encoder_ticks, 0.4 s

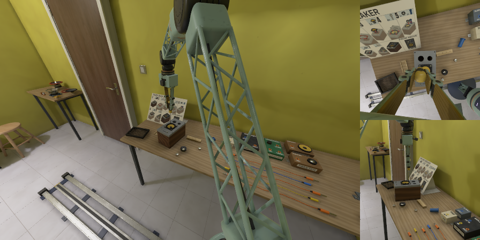R joints 6 35 80 0 65 64, 880 -96 309, 0 -1 -100, -94 -33 0, 30. Torso joints 31. Base. Head -24 32. Camera 61 174 722, 77 -34 -54, -40 -92 0
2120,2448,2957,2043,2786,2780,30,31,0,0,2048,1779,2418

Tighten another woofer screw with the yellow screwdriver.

2121,2445,2960,2046,2784,2840,22,31,0,0,2048,1780,2418
